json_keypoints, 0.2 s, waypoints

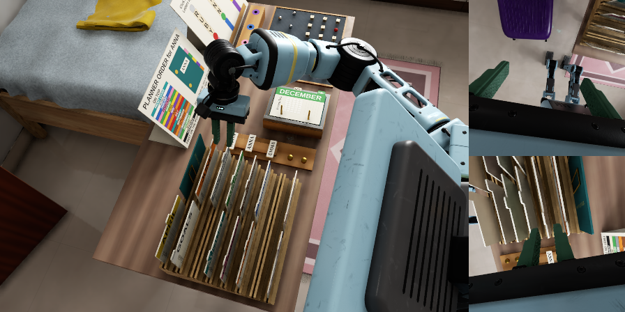R 577 -248 223, -1 40 -92, 100 1 -1, 22. L 370 225 389, 0 0 -100, 0 -100 0, 110. Base. Camera 356 151 1036, 20 -40 -89, -95 -29 -9
{"right": {"points": [578.2, -296.6, 332.5, 556.1, -248.7, 222.7, 597.6, -248.1, 222.5]}, "left": {"points": [369.5, 224.7, 508.7, 369.7, 159.6, 388.7, 369.5, 289.6, 388.7]}, "base": [0.0, 0.0, 0.000]}

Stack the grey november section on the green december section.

{"right": {"points": [577.1, -296.6, 321.3, 555.0, -248.7, 211.6, 596.5, -248.1, 211.3]}, "left": {"points": [369.6, 224.6, 508.7, 369.8, 159.5, 388.7, 369.6, 289.5, 388.6]}}
